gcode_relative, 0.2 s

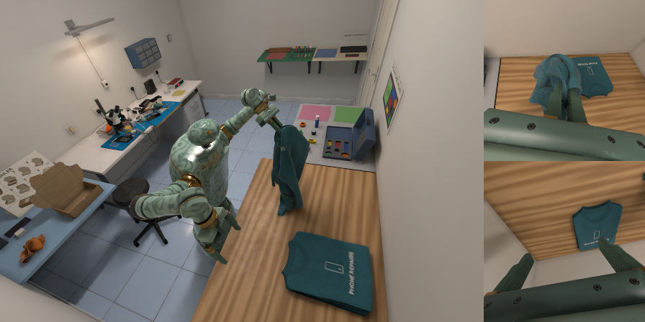R 490 -494 1207, 38 0 -92, -1 100 0, 110. L 538 43 1286, 74 -24 -63, -32 -95 -1, 10. Base. Camera 742 -780 1884, -35 66 -67, 93 35 -14

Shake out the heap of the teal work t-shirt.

T2 G91 G1 X1.1 Y-2.4 Z13.5 A0.0 B-1.5 C-0.4 S5.0
